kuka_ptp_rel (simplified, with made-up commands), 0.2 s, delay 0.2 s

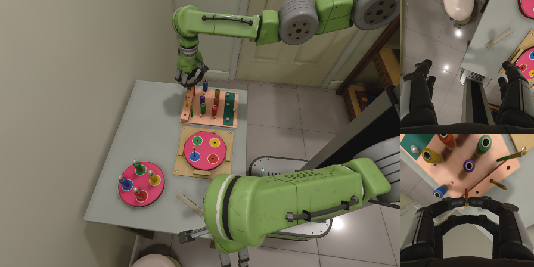R joints 1 8 48 35 37 -113 -13, 574 -202 73, 0 0 -100, 65 76 0, 1, tips 18 -9 130, 18 8 130, -18 5 129, -18 -5 129. L joints 21 -28 76 62 123 144 -146, 426 330 164, -1 0 -100, 37 -93 0, 126, tips 18 74 147, 18 -74 147, -18 -74 147, -18 74 147. Torso joints 799. Base. Camera 468 393 696, 6 -51 -86, -99 -11 -1

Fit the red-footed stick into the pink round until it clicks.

R: PTP_REL {A1 -4.16, A2 -3.53, A3 5.39, A4 0.75, A5 2.03, A6 -4.22, A7 4.48}
R: GRIP(0.0)
R: SET_index({index_x 0.0, index_y -1.3, index_z -0.4})
L: PTP_REL {A1 -0.02, A2 0.09, A3 -0.03, A4 -0.07, A5 0.00, A6 0.00, A7 0.02}
